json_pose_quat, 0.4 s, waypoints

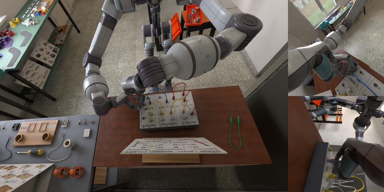R 666 -127 88, 28 83 -48, -90 40 18, 0, tips 25 42 133, 28 67 135, 8 56 78. L 685 -153 229, 1 -1 -100, 34 94 -1, 0, tips 24 -50 134, 28 -65 136, 9 -56 79. Base. Camera 1030 -27 799, -49 -12 -86, 3 99 -16
{"right": {"position": [0.666, -0.127, 0.088], "rotation": [0.379, -0.427, 0.747, 0.340], "gripper": 0.000, "thumb": [0.025, 0.042, 0.133], "index": [0.028, 0.067, 0.135], "middle": [0.008, 0.056, 0.078]}, "left": {"position": [0.685, -0.153, 0.229], "rotation": [0.003, 0.172, 0.985, -0.004], "gripper": 0.000, "thumb": [0.024, -0.050, 0.134], "index": [0.028, -0.065, 0.136], "middle": [0.009, -0.056, 0.079]}, "base": [0.000, 0.000, 0.000]}

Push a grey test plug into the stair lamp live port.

{"right": {"position": [0.667, -0.130, 0.093], "thumb": [0.028, 0.059, 0.124], "index": [0.031, 0.054, 0.127]}, "left": {"thumb": [0.027, -0.067, 0.123], "index": [0.032, -0.049, 0.125]}}
